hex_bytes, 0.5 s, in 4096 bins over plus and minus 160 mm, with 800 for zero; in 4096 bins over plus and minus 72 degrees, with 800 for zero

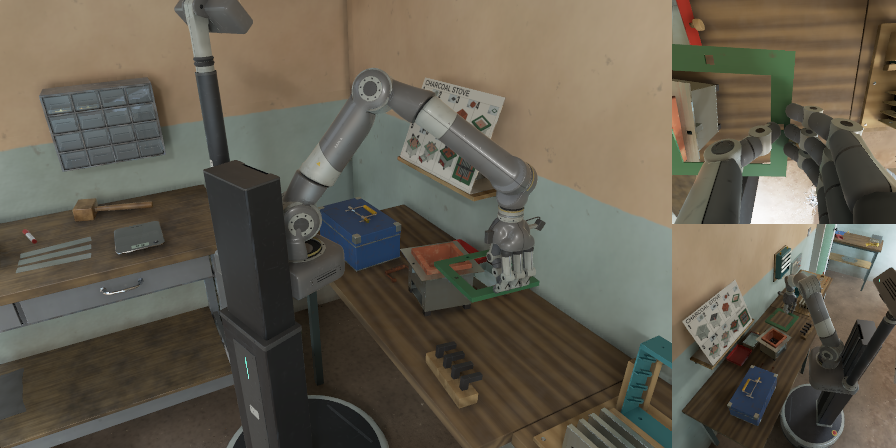R 398 708 1058, 2 100 -4, 30 -4 -95, 4, tips 0 -17 176, 30 11 178, 0 11 179, -30 11 178. Base. Camera 931, -2 45 90, 100 5 0

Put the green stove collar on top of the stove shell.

6531777467B77FF877FFF800800800800800800800800800800800800800800800
